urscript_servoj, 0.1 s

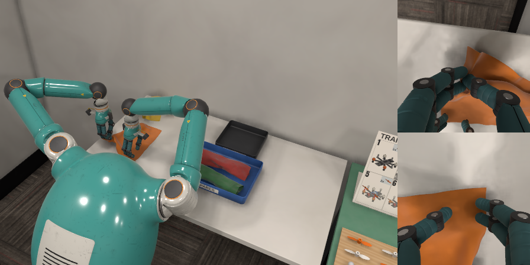R joints 145 22 -95 92 113 -71 -81, 396 136 26, 1 0 -100, -100 8 -1, 32, tips 0 -25 145, 12 24 147, -12 24 147. L joints 142 100 -105 130 -73 77 57, 404 273 49, 1 -9 -100, 100 5 0, 0, tips 0 7 145, 12 -3 147, -12 -3 146. Torso joints 318. Base. Camera -632 -590 1163, 71 29 -64, 42 -91 5
servoj([2.5345, 0.3868, -1.6660, 1.6106, 1.9723, -1.2435, -1.4094]) # right
rq_move(191) # right
set_thumb([0.000, -0.025, 0.145]) # right
set_index([0.012, 0.024, 0.147]) # right
set_middle([-0.012, 0.024, 0.147]) # right
servoj([2.4844, 1.7537, -1.8356, 2.2734, -1.2705, 1.3382, 1.0026]) # left
rq_move(255) # left
set_thumb([0.000, 0.007, 0.145]) # left
set_index([0.012, -0.003, 0.147]) # left
set_middle([-0.012, -0.003, 0.146]) # left
set_torso([0.318])
set_base([0.000, 0.000, 0.0000])

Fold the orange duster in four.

servoj([2.5296, 0.3793, -1.6692, 1.6081, 1.9664, -1.2383, -1.4003]) # right
servoj([2.4792, 1.7543, -1.8365, 2.2793, -1.2809, 1.3339, 0.9972]) # left
set_thumb([0.000, -0.019, 0.130]) # left
set_index([0.012, 0.018, 0.135]) # left
set_middle([-0.012, 0.015, 0.136]) # left
